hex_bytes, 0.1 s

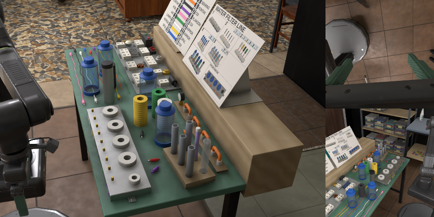R -326 713 673, 0 100 0, 23 0 -97, 110. Base. Camera 957, 1 56 83, 100 -2 0

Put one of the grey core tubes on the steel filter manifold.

8647C67E18008008005D1800800800
